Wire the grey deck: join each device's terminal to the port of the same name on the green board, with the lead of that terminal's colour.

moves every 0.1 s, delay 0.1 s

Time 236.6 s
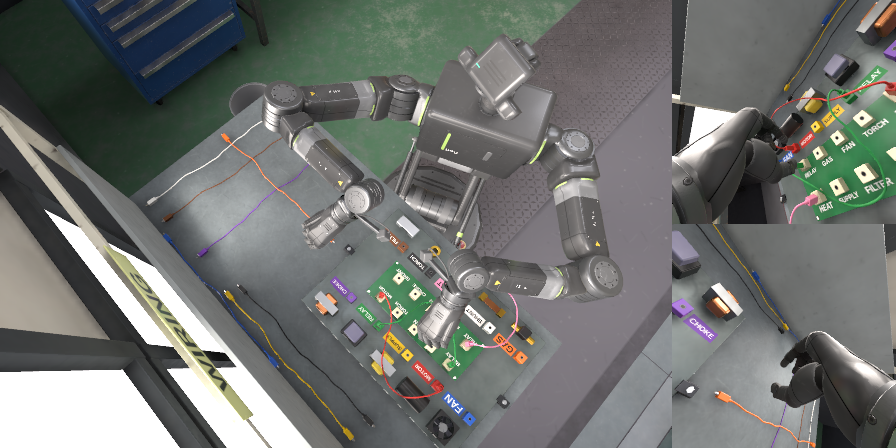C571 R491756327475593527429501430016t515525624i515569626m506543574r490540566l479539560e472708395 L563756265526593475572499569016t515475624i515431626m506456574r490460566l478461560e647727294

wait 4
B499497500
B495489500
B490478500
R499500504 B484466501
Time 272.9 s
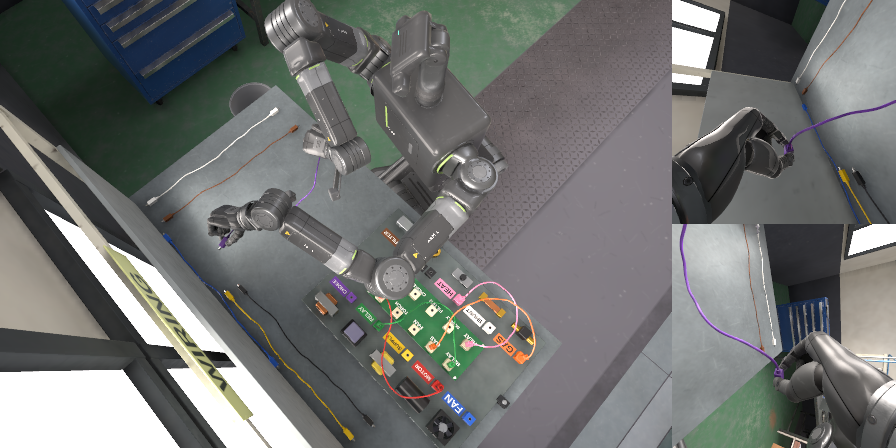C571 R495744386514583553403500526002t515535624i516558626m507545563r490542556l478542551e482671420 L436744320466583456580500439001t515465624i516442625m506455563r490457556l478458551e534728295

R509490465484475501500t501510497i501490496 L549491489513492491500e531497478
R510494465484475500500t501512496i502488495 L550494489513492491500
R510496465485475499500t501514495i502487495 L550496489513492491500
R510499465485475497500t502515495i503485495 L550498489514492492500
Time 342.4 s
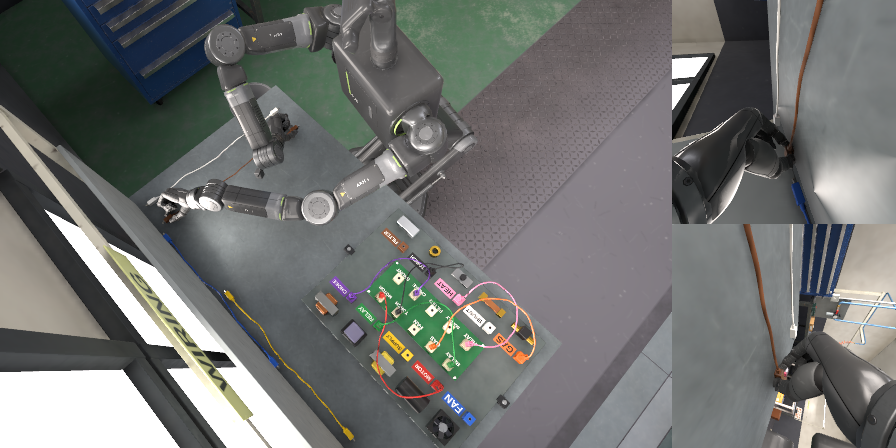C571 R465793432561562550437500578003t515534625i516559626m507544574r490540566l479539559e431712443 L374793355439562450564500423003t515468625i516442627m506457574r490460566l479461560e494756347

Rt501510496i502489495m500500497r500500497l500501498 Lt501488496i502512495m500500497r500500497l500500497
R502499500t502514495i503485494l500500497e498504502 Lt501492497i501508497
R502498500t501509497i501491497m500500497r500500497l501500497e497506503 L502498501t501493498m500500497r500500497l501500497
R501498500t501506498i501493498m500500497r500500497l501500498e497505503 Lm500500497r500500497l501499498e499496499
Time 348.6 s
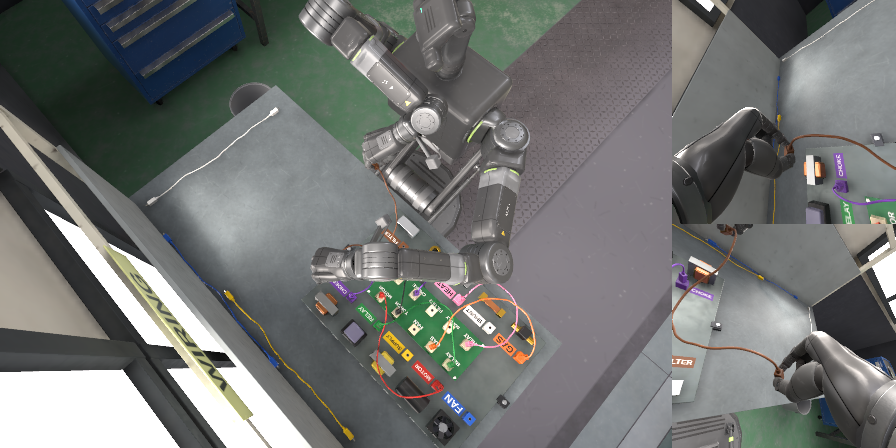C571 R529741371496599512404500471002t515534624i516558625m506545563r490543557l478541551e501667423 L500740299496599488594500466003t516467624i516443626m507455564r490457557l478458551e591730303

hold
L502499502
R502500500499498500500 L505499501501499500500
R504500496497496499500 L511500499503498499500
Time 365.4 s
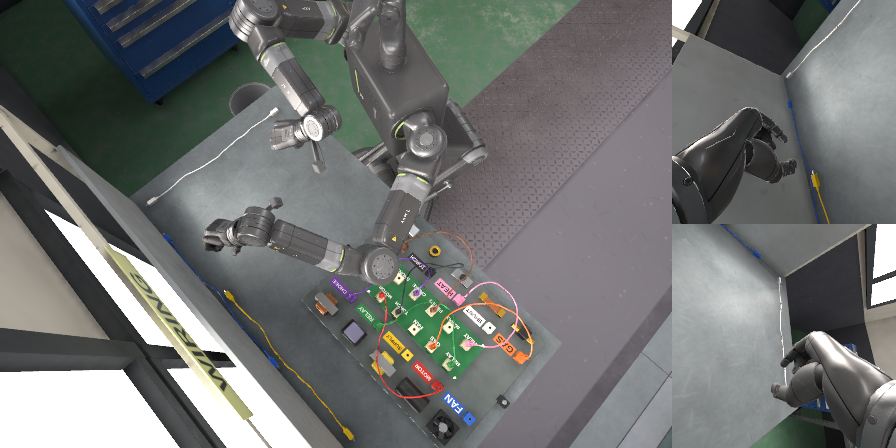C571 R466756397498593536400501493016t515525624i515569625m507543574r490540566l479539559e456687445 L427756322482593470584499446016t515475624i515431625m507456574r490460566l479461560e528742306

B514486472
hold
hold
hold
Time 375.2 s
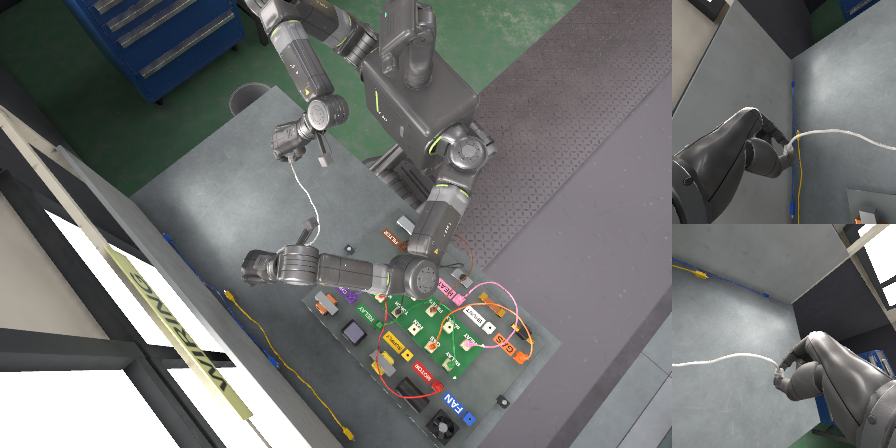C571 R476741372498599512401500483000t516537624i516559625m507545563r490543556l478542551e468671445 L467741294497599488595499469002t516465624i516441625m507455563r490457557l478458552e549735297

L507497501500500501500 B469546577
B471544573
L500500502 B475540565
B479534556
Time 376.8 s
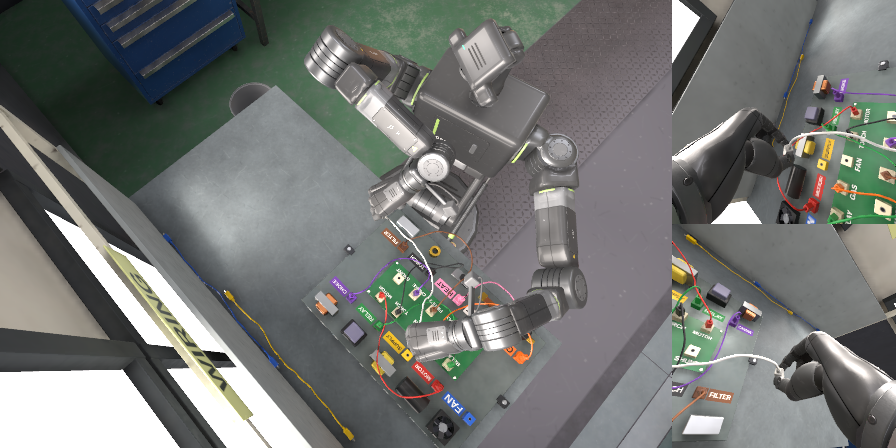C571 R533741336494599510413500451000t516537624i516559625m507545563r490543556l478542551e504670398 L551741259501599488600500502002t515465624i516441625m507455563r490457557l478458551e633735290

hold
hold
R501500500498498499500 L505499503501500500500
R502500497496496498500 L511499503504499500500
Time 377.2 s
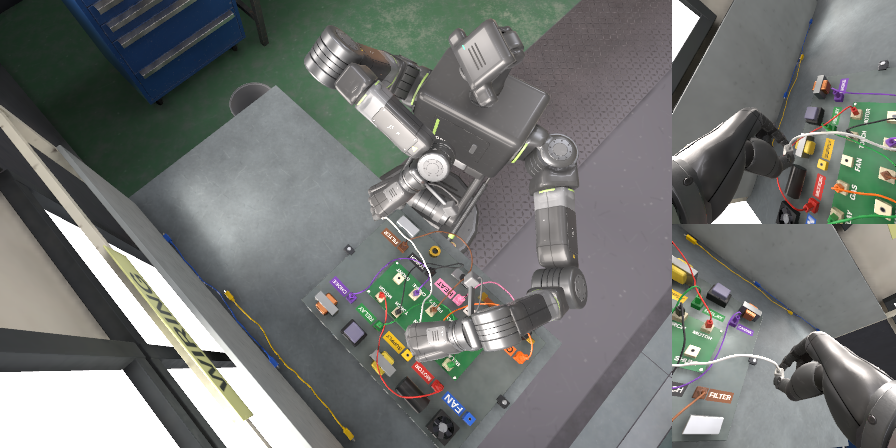C571 R533741336494599510413500451000t516537624i516559625m507545563r490543556l478542551e504670398 L551741259501599488600500502002t515465624i516441625m507455563r490457557l478458551e633735290

R506500491493491495500 L524500504509497501500
R509501484489486492500 L536501506514496501500
R510503479487482489500 L547503507518495502500
R510505476486480487500 L552506508521494503500i501509497
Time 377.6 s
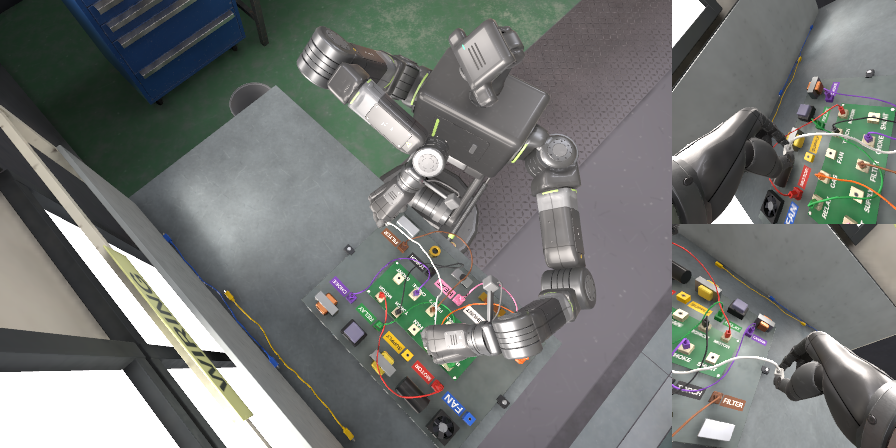C571 R536741331502600498421500438000t516537624i516559625m507545563r490543556l478542551e500673400 L562741261500600502600500506002t515465624i516441625m507455563r490457557l478458551e640737290

R511508475486480485500 L554510509522494503500t501491497i502510496r500500499
R511513474487480484500e469535501 L554513509522495504500t501489497i502512496
R510518473489479483500e471540498 L555518509522495505500t501487496i502513495m500500499
R510523473490479483500 L556524509522494505500t501486495i502514495
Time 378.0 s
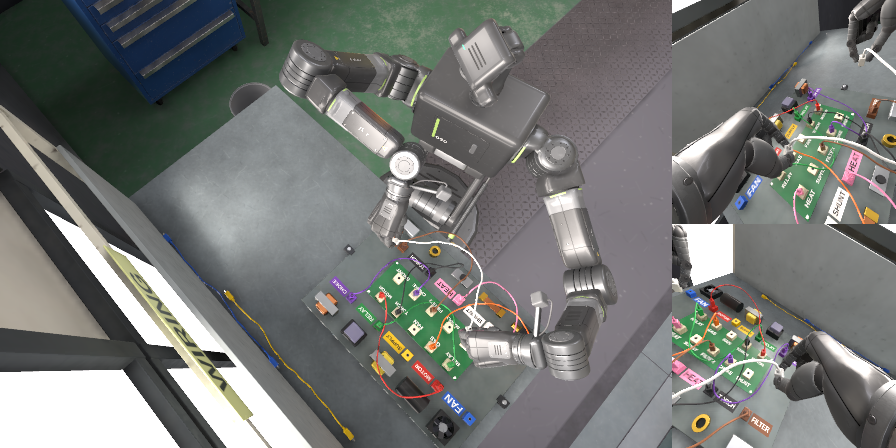C571 R541745319525595484442501418000t516537624i516559625m507545563r490543556l478542551e488683402 L583745265493595532599502515002t515465624i516442625m507455563r490457556l478458551e657744293

R509530473492480482500 L554532509520495505500t502484495i503516494
R509536475493482483500 L549539508518496505500
R506545480495487487500 L539547507514497503500t501487496i502514495l500500499e531515521
R505549487497492491500 L527550505509498502500t501492498i501508497
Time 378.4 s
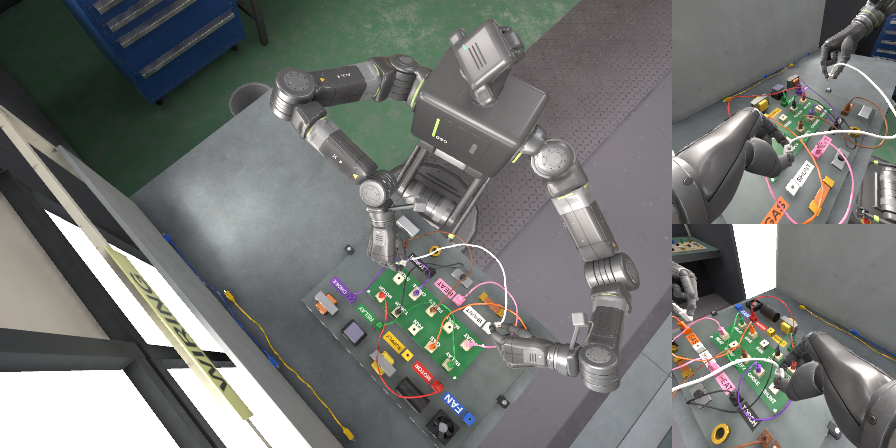C571 R546757308551585484467502406000t516537624i516559625m507545563r490543556l478542551e479702400 L604759268484582556597504522001t515464624i516442625m507455563r490457556l478458551e676752302

R503546494498496495500e497534488 L514547504505499501500t501494498i501507498
R501537499 L505538503m500500501l500500501
R500523502 L500524502
R500512502500500500500 L499512502t501493498
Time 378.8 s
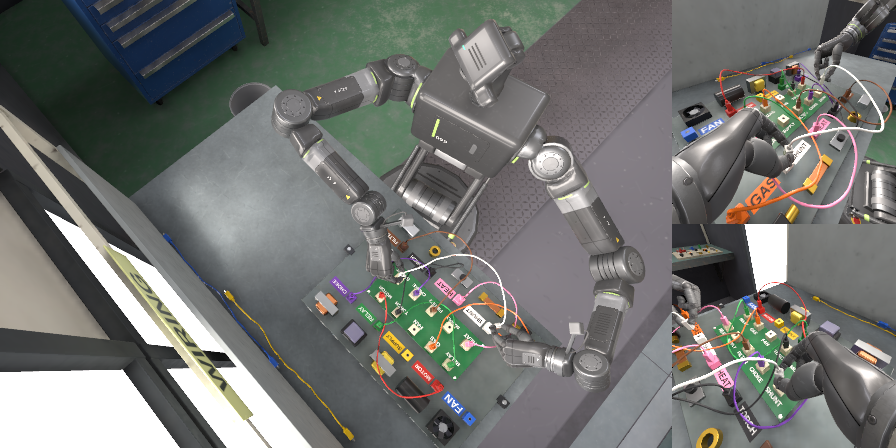C571 R547774305556581485472502404000t516537624i516559625m507545563r490543556l478542551e477716396 L609776269482577561597503524002t515465624i516441625m507455563r490457556l478458551e684757308

R500504502 L499504502
L500501502
hold
hold
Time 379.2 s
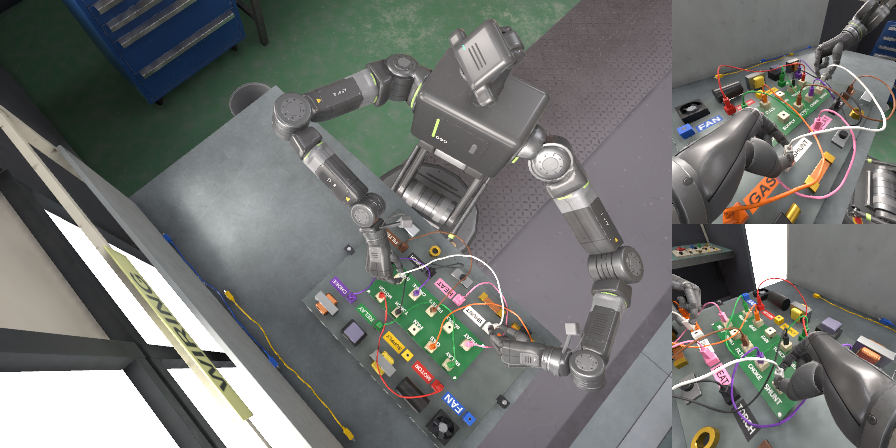C571 R547776305556581486472502404000t516537624i516559625m507545563r490543556l478542551e476718395 L609778269482578560597503524002t515465624i516441625m507455563r490457556l478458551e684758308

hold
hold
hold
hold
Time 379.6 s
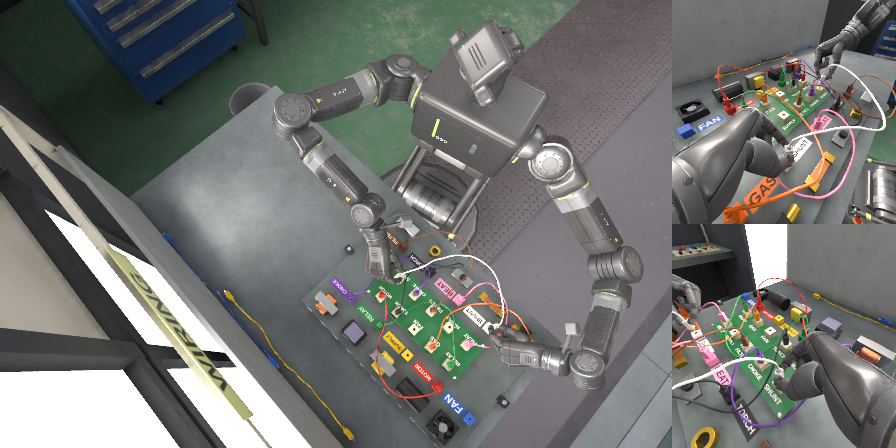C571 R547776305556581486472502404000t516537624i516559625m507545563r490543556l478542551e476718395 L609778269482578560597503524002t515465624i516441625m507455563r490457556l478458551e684758308

hold
hold
hold
hold
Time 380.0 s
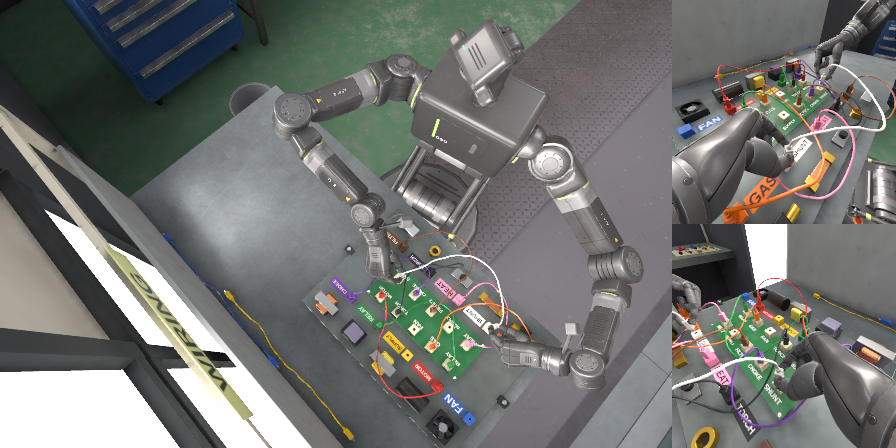C571 R547776305556581486472502404000t516537624i516559625m507545563r490543556l478542551e476718395 L609778269482578560597503524002t515465624i516441625m507455563r490457556l478458551e684758308

R501503502 L499503502500500498500
R501506503499500499500 L499505502501499496500
R500508503499501499500 L499506502502499496500
R500507503499503500500 L500506502501497497500
R501506503500509500500 L501505502500491498500
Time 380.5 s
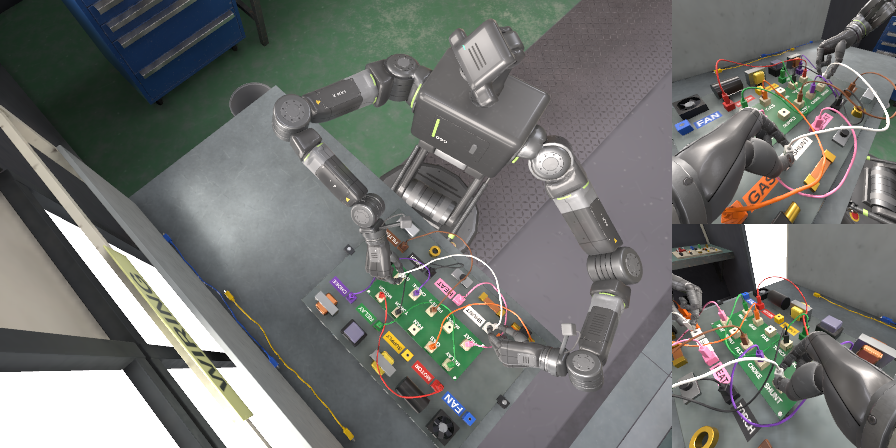C571 R547778305557581485472502404000t516537624i516559625m507545563r490543556l478542551e476721395 L609780269485577561597499525002t515465624i516441625m507455563r490457556l478458551e683758308

R502506504500514500500 L502505502500485499500
R501506503500518500500 L502504502500483500500t501492498i501508498l501500500
R501506503500518500500t501515495e506513489 L502505502500482500500t501490497i501510497
R502506503501518500500 L503504502500482500500t501488496i502512496
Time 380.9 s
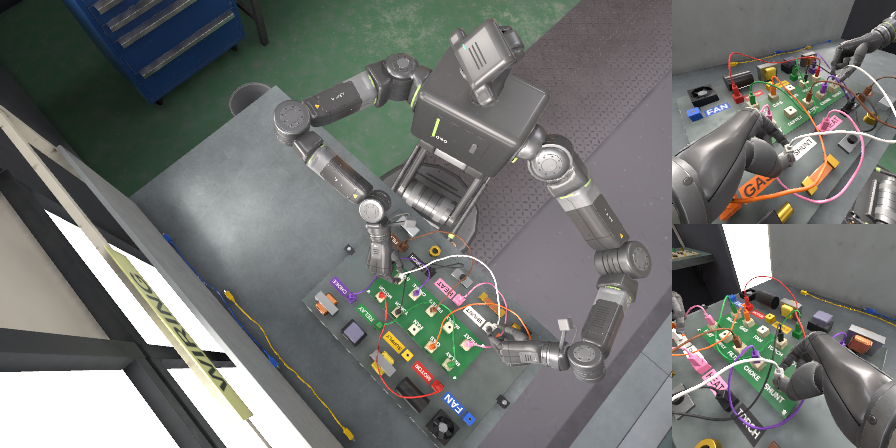C571 R547779305553581475456501410000t516537624i516559625m507545563r490543556l478542551e476727395 L609781269476578559591497541002t515465624i516442625m507455563r490457556l478458551e689756312

R503505503501514500500 L504503503500485500500t501486496i502514495m500500499
R502505503501503500500 L502502503500497500500t501485495i502515494
R500505503501491500500 L499502503500509500500t501483494i502517493
R497505501501484500500 L497501502500516500500
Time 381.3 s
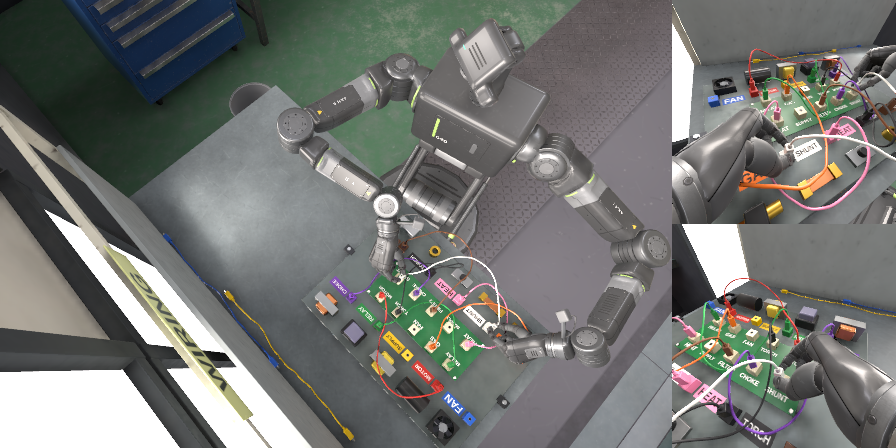C571 R547779305549580466442501419000t516537624i516559625m507545563r490543556l478542551e478729391 L610782269466578553583497556001t515464624i516442625m507455563r490457556l478458551e697752317

R497505500501482500500 L496501501500518500500
R498505499501483500500e499488503 L497501500500518500500
R500504499500484500500e502485499 L498500500500517500500t502485495i503515495
R500504500500486500500e503487497 L499500501500514500500t502483494i503516494
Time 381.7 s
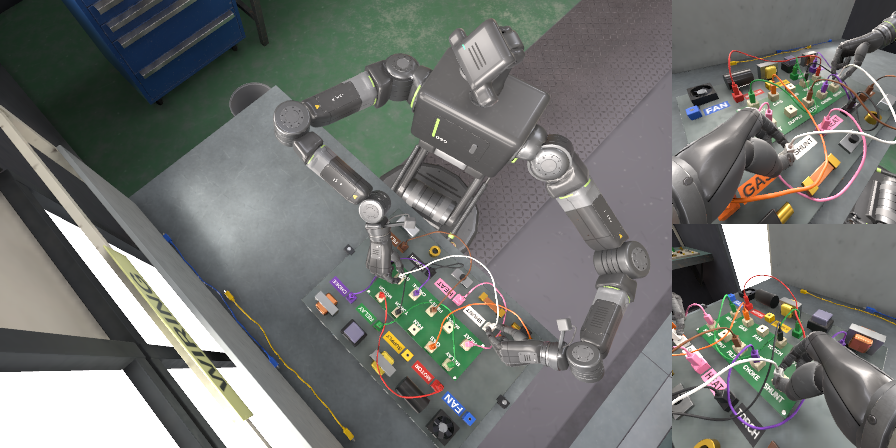C571 R547780305555581478462501408000t517536624i517559625m507545563r490543556l478542551e476725395 L609782269479577560593497535001t515465624i516442625m507455563r490457556l478458551e687758311

R500504501500490500500 L499500502499510500500
R500503502500495500500 L499500503499506500500t501488497i501512496l500500499
Lt501486496i502514495
L500500502t501488496i502512496
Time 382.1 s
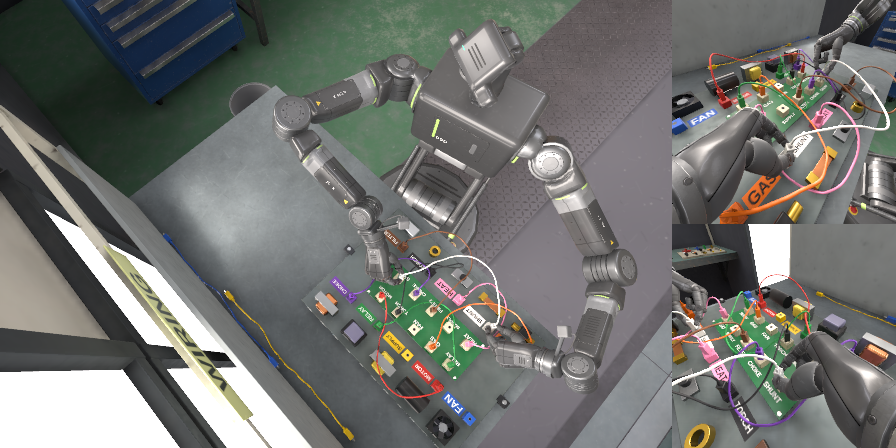C571 R547780305558580486475501403000t518536624i516559625m507545563r490543556l478542551e476721395 L609782269489578562598498521001t515465624i516442625m507455563r490457556l478458551e681760307

Rt498516494 Lt501489497i502511497
Lt500491497i501509497
Rt499512496i502488496 Lt500492497i501508497l500500501
R501502502t500504499i500496499 L500500502t500495498i500505498m499500502r500501502
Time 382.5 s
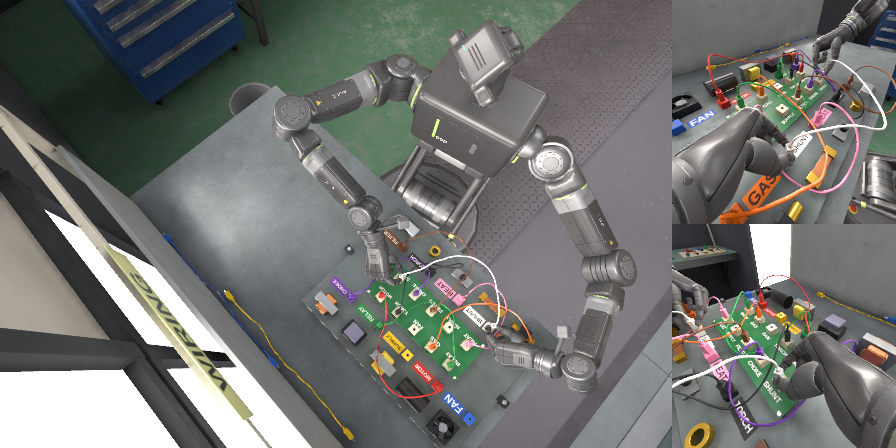C571 R547780305558580486475501403000t517536624i516559625m507545563r490543556l478542551e476721395 L609782269489578562598498520001t515465624i516442626m507455562r490457556l478458550e681760307

R500501501t501499500i500501500 Lt500501499i500499499m499501507r500501504l501501503
R501500501 Lt500505500i499495500r500503507l501502507
Rt500498500i500502500 Lt500505500i499494500r500502508l501502504
R501500502t500498500i500502500 Lt500505500m500500502
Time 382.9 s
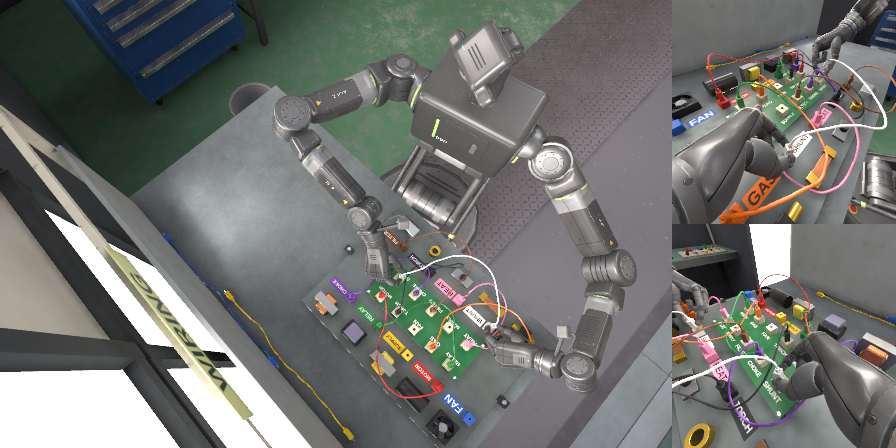C571 R547780305558581486475501403003t518534624i516560625m507545563r490543556l478542551e476721395 L609782269489578562598498520004t515467624i516440625m506456568r490459560l478459554e681760307

R501500502500499501500t500497500i500503500 Lt500502500m500500502r500500502l500500502
R501498502501500505500t500497500m500500502r500499501l500499501 L500497503495500499500m500500502r500500501
R502496501502500509500t498497500i499501500m500499506r500499502l500500503 L500495504490500498500i500501500m500500502r500500501
R504494501503500515500i499501500r500498506l500499504 L500492505483500497500i500501500m500500502l500500501
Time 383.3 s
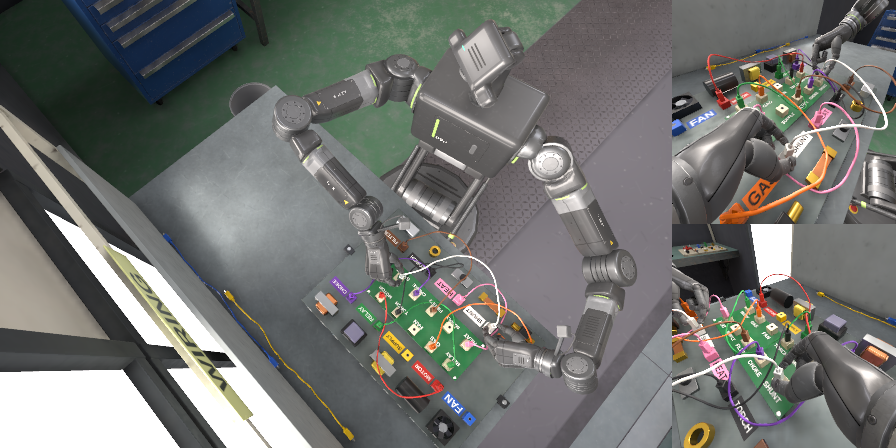C571 R547780305556582487476501403007t518531624i516563625m507545563r490543556l478542551e477719394 L609782269490579560598498520010t515471624i515435625m506456571r490460565l478460558e681759307

R505493501504500520500m499501505r500499504l501497504 L500491506478500497500m500500502l501500501
R506492501505500522500m499501504r500497504l501498505e527467476 L500490507476500496500m500500502
R505493500505500521500r500498504 L500491507477500496500
R504494500504500516500t499500500m500500502 L499493506482500497500m500500501l500501501
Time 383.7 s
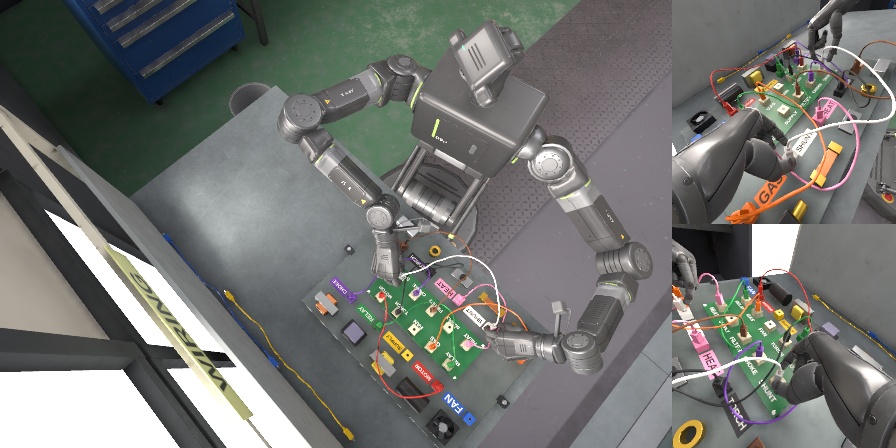C571 R548777305533594492476501403010t516530624i516564625m506545570r490541561l478539556e484709387 L609779270494593536598499521010t515471624i515436625m506456573r490460566l479460559e689754310

R502497501503500511500m500500502l500500502 L499496504488500498500
R500498501501500506500r500501501 L499498503494500499500
Rr500501501
Rm500499501r500501501
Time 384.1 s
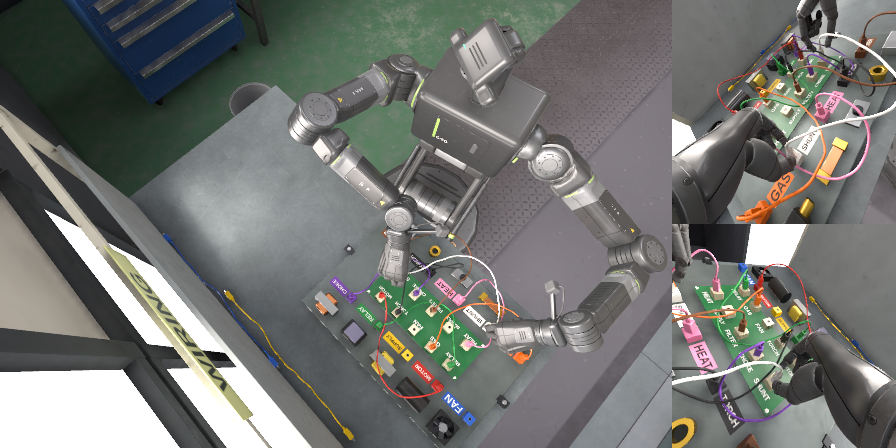C571 R548776304517599497475501403010t515530624i516564625m506544573r490539564l478539559e491701382 L609778271497598518598500521010t515471624i515436625m506456574r490460566l479461560e693750313

Rr500501501
Rm500499501
hold
L501500501
R500501502 L502501501
hold
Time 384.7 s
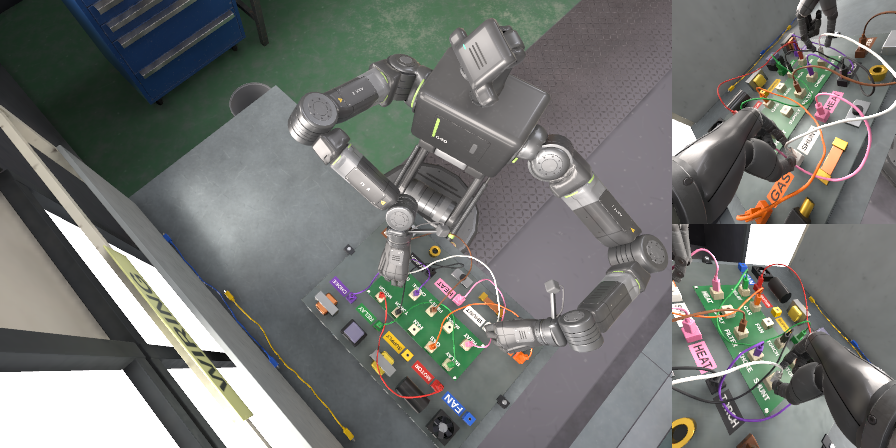C571 R548776304516599496475501403009t515530624i516564625m506543574r490541566l478539560e491701382 L609778271497598518598500521010t515471624i515436625m506456574r490460566l479461560e694750313

L501500502
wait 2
Rt500505500i500496500 Lt500496500i501505500
R501500501 L500499502499500500500
R501499501499500499500t500505500i500496500 Li500505500
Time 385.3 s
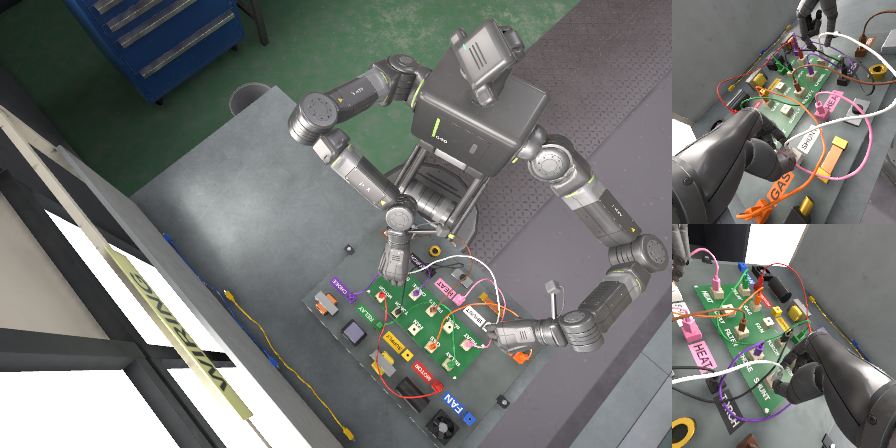C571 R548776305516599497475501403006t515532625i516563625m506543574r490541566l478539560e491702382 L609778271497598518598500521007t515469624i516438626m506456574r490460566l479461560e694750313

Rt500505500i500496500 L500499502t500497500i500505500
Rt500505500i500496500 Lt499497500i500505500
Rt500505500i501495500 Lt500497500i501506500
Rt500502499i500498499 Lt500497501i500501500
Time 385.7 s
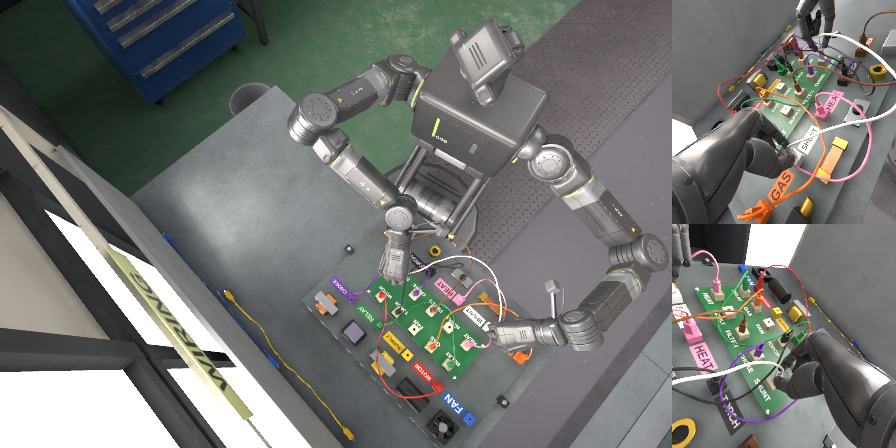C571 R548776304517598496475500403000t515537625i516559626m506543574r490541566l478539560e491702382 L609777271497598517598500521001t515466624i516444626m506456574r490460566l479461560e694750313

Rt501506498i501494498m500500499r500500499l501500499 Lt500499500i500504499
Rt501507497i501494497m500500497r500500497l501500497 Lt500493498i501509497m500500499r500499499l500499499
Rt500507498i501493498 Lt501492497i502511497m500500497r500500497l501500498
Rt500507498m500500497r500500497 Ll501500497
Rt500508498i501492498m500500497r499500497l500500498 Lt501491497m500500497r500500497l501500497
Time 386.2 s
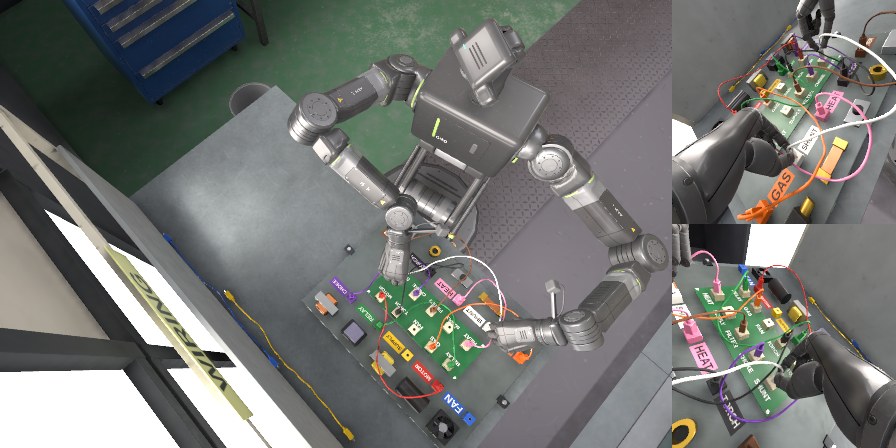C571 R548775304517598496475500403000t516539624i516556625m506543572r491540563l479539557e491702382 L609777271496598517598500521000t515464624i516447626m506456573r490460565l479461559e694750313

Rt501509497i502491497m500500497l500500498 Lt501490497i502510496m500500497r500500497
Rt501511496i502490496m500500497r500500497l500500498 Lt501489497i502511496m500500497r500500497l500500498
Rt501512496i502489496m500500497r500501497l501501498 Lt501488496i502512495m500500497r500500497l500500498
Ri502488496m500500497l501501498 Lt501486496i501513495m500500497r500500497l500499498
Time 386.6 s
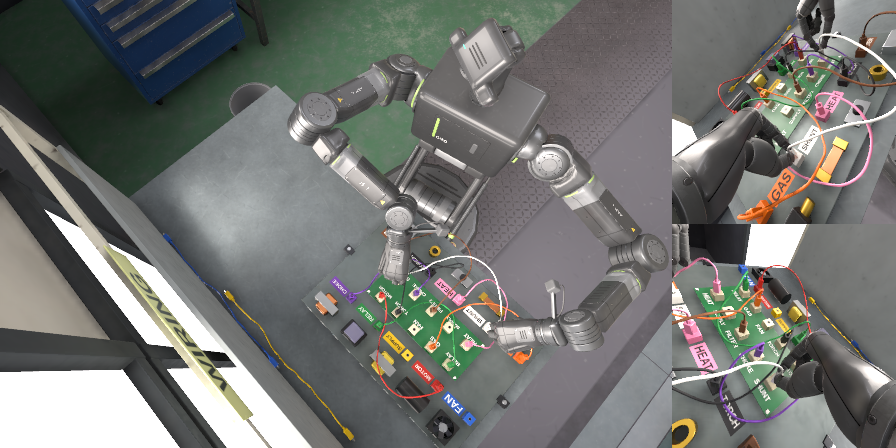C571 R548775304517598496475500403000t516539624i517556625m506544568r490540560l479539555e491702382 L609777271496598517598500521000t515464624i517448626m506456569r490460561l479461556e694750313

hold
R498502502m500500497r500501498l500501498 L501502501i502513495m500500497r500499498l500499498
R497503503 L502503500
R497506503 L502506499
